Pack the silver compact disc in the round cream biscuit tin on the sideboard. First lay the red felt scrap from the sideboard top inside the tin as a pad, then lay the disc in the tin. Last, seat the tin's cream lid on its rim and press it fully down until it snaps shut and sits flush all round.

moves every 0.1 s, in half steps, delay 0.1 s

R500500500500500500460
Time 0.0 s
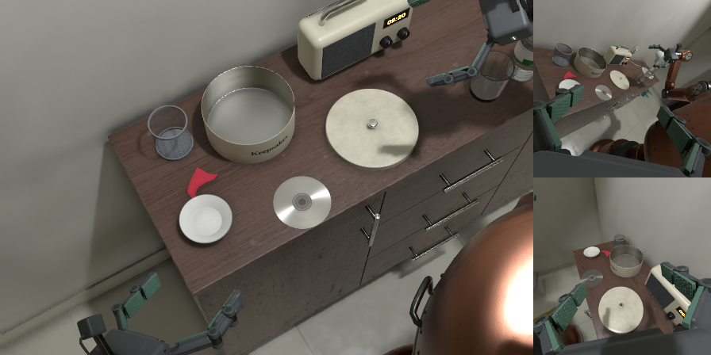C563 R556732433414551500484473595138e652769403 L464725321546539580587462469138e480738205

R485506495498504499460
R462516488496510499460
R433528489494520498460
R408538497493528499460
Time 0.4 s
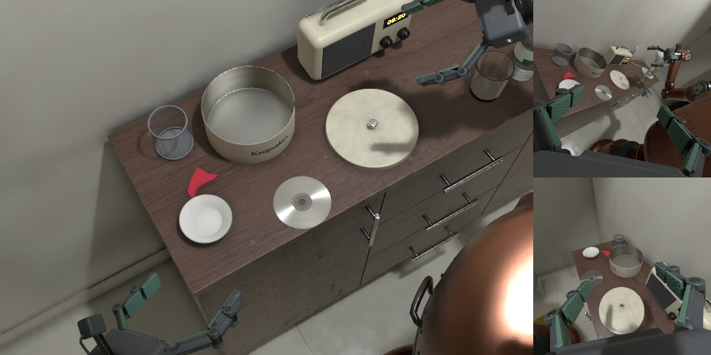C563 R552734432415552503488475596114e650770404 L464725321546539580587462469138e480738205

R389544509491532498460
R377546520490536496460e436512543
R368546521489536498460e419508551
R365544515489538498460e405508558
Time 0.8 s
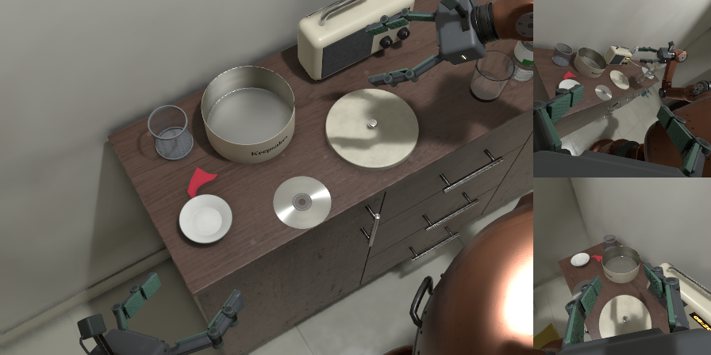C563 R534741434417554515504480598078e642772409 L464725321546539580587462469138e480738205

R364540501490536496467e391508559
R364538485491536498500
R367538467490536496500
R373540448490538496500
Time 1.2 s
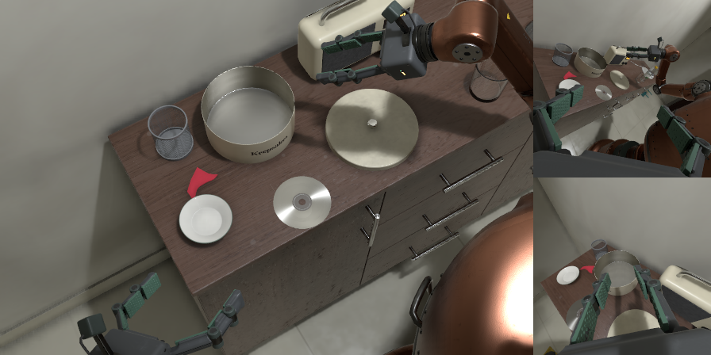C563 R513748433422557527522485596045e625773417 L464725321546539580587462469138e480738205

R386540427489540498500
R399542409487542497500e348490535
R414544401487544497500e350472539
R427548405487546497500e348456540
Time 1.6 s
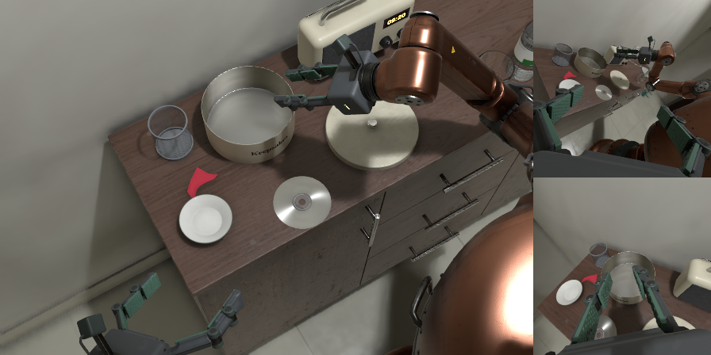C563 R496754421430560539542490590045e602773422 L464725321546539580587462469138e480738205

R429552417485548495500e345452529
R421556432484548497500e341448518
R407562443484548497500e338434516
R395568454485546495500e339422511
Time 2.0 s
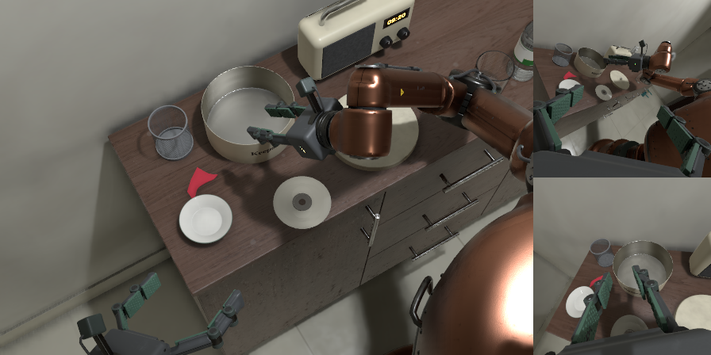C563 R484763409443565551564496577045e578765426 L464725321546539580587462469138e480738205

R390574462485546495500e347420499
R389580470485544495500e358430483
R393588474485542495500e373444469
R398596477487538497500e387454463
